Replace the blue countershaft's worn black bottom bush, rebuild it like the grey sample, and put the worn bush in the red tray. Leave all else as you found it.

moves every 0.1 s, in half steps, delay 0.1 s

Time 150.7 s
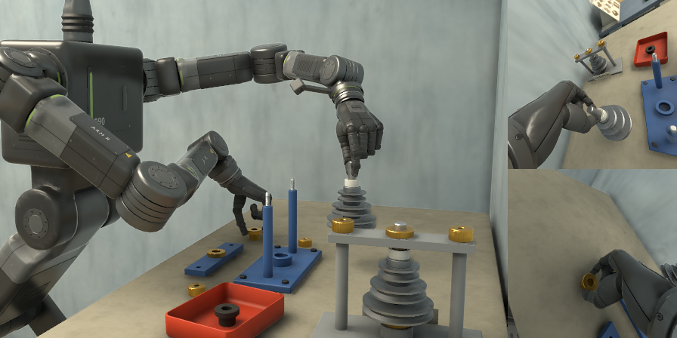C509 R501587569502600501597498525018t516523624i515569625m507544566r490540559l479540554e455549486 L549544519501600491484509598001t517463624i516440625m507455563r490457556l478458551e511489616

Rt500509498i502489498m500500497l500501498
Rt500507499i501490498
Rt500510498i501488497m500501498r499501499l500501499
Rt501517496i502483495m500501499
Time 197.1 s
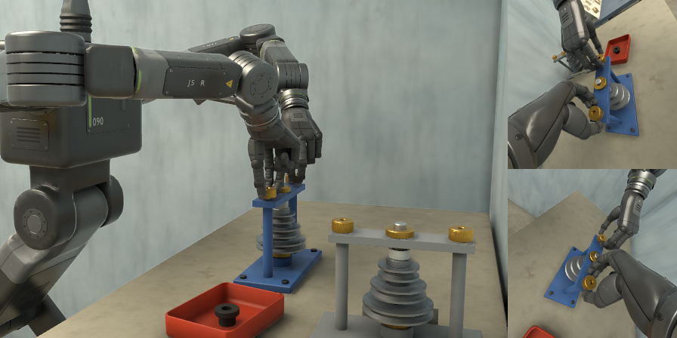C509 R507548496500600500536500593035t515522625i523571626m507572626r490539564l478539558e436497431 L521548532500600501481500598035t515478624i524429625m507428625r490459565l478460558e504475629

R500498502500432500500r500501501 L498498500500432500500e508516492
R500498502498430500500 L500498500498430500500e516542493
R500498502498418500500 L502496500498416500500e522552474
R498500500498400500500t500502500i501497500m500499500e569500569 L500496500500396500500i500501500
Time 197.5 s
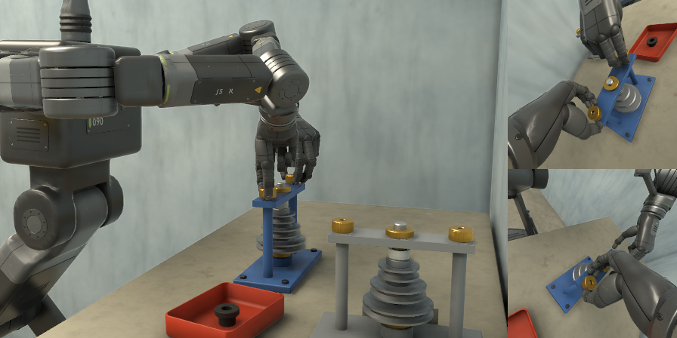C509 R507548496500600500484500599035t515522625i523571626m507572626r490540565l478539559e447501440 L520549533500600500435500576035t515478624i524429625m507428625r490460566l479461559e506479626

R498498500500384500500t500506500i501494500m500494500 L498496500500384500500t500495500i500505500m500505500e522512411
R498496500500378500500 L498496498500378498500i500505500
R498498502500412500500t501507499i499495499m500496499 L496500499500410498500i500504500m500505500e509500412
Rt502519495i498491497m499493497r500501498l501500498 L496498499500460498500t501495499i500502499m499502499
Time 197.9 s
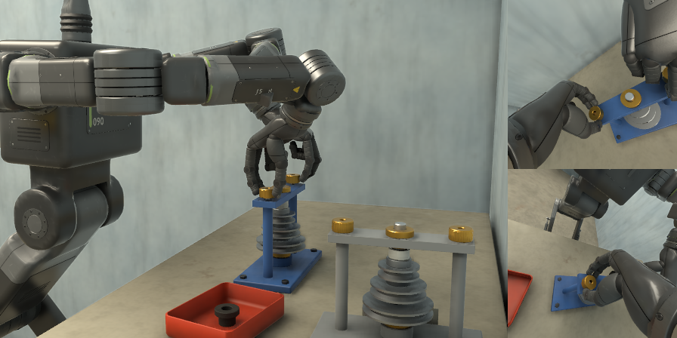C509 R507548496500600501425500566026t515525625i524566626m507567626r490540565l478539559e458501452 L521548533499600500401500517028t514475624i524433626m507432625r490460566l479461559e509480613

R498498500498522500500t500503499i500499499m500499500r500500501l501500500 L498498502502522500500t502481495i499509498m499507497r500500498l500500499
R496498501498576500500t499502500e465502447 L498498502502576500500t504469488i498514495m499513494r500500497l501500497
R496498501498608500500t500503500 L498498502500608500500t504466486i498516495m500514494
R498498500500618500500 L500498502500618500500t503469488i498515495r500500497l501499497e482508598
